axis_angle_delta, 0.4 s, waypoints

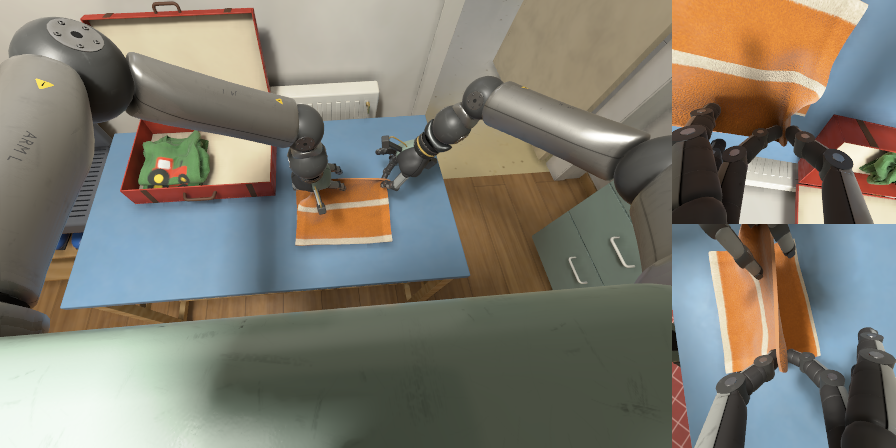R 566 -178 126, 6 45 -89, 99 -15 -1, 1, tips 0 -10 146, 23 87 141, 0 8 148, -23 87 141. L 564 18 127, 35 0 -94, -13 99 -5, 1, tips 0 10 145, 23 -78 145, 0 -9 147, -23 -78 145. Base. Head -5 64. Camera 119 -6 803, 43 -4 -90, -8 -100 0

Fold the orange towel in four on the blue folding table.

right position: 3.5 -0.4 -3.9; rotation: -0.78 0.30 0.54 3.6; gripper: 0.0; thumb: 0.0 1.8 -0.9; index: 0.0 0.0 0.0; middle: 0.0 -2.6 -1.5; ring: 0.0 0.0 0.0
left position: 3.4 -0.4 -4.1; rotation: 0.03 0.98 -0.19 8.7; gripper: 0.0; thumb: 0.0 -1.6 -0.8; index: 0.0 0.0 0.0; middle: 0.0 2.5 -1.3; ring: 0.0 0.0 0.0
base: 0.0 0.0 0.0
